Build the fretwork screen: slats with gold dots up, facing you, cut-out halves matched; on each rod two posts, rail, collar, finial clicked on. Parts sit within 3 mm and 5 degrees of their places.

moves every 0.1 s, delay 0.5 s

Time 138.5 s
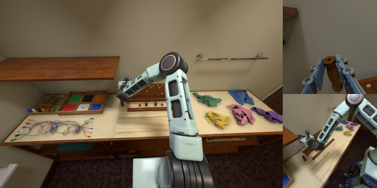C545 R463631423498520598600500502028e526558339

R498505500500514500500
R497505500500514500500
R498506501500514500500
R498507501500514500500
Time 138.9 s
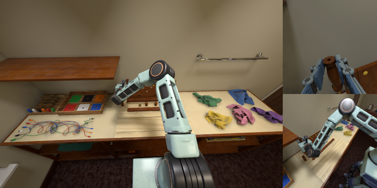C545 R462636424517520596598500482028e515566342

R498507501500514500500
R498510501500514500500
R498515500500512500500
R499526500501507500500
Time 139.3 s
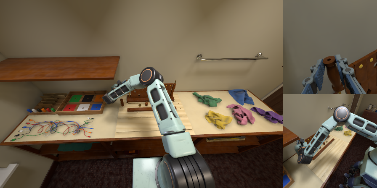C545 R461639424538521590592500461028e503575342

R500537500
R500542500
R499542500
R500540500
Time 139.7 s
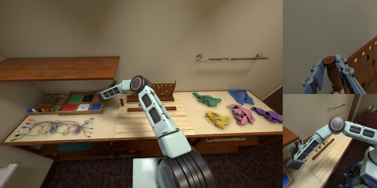C545 R461643424557521580581500442028e491587339

R500536500
R500527500
R499518500
R500509500
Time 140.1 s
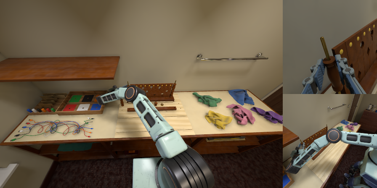C545 R460659424560520577579500438028e486601337

hold
hold
R500500500499500500518
hold
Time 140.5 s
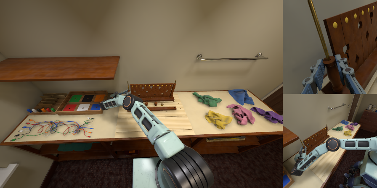C545 R461673424560520578579500439028e483611334

hold
hold
hold
hold
